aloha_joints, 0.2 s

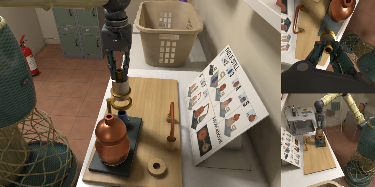R joints 152 32 40 100 -42 -79 127, 688 -190 284, 0 0 -100, -100 -6 0, 23. Torso joints 557. Camera 798 -752 647, -6 78 -63, 100 8 1
[2.648, 0.564, 0.704, 1.752, -0.739, -1.380, 2.214, 0.21, 0.557]

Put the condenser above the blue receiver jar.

[2.642, 0.565, 0.692, 1.769, -0.747, -1.355, 2.218, 0.00, 0.557]
